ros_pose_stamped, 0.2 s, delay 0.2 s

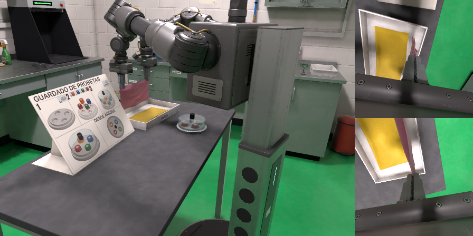R 664 -172 181, 0 0 -100, 98 18 0, 2. L 624 52 181, 0 0 -100, 98 19 0, 2. Base. Camera -418 937 532, 57 -74 -36, -79 -62 3
right_pose: {position: {x: 0.6640, y: -0.1715, z: 0.1809}, orientation: {x: 0.639, y: 0.769, z: 0.000, w: 0.002}}
right_gripper: {position: 0.0024}
left_pose: {position: {x: 0.6235, y: 0.0517, z: 0.1812}, orientation: {x: 0.636, y: 0.771, z: 0.000, w: 0.001}}
left_gripper: {position: 0.0024}
base: {forward: 0.0000, left: 0.0000, turn_left: 0.000}

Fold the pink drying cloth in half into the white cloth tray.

right_pose: {position: {x: 0.6484, y: -0.1776, z: 0.1297}, orientation: {x: 0.639, y: 0.769, z: -0.002, w: 0.001}}
right_gripper: {position: 0.0016}
left_pose: {position: {x: 0.6066, y: 0.0462, z: 0.1295}, orientation: {x: 0.637, y: 0.771, z: 0.000, w: 0.000}}
left_gripper: {position: 0.0019}
base: {forward: -0.0001, left: 0.0000, turn_left: 0.000}
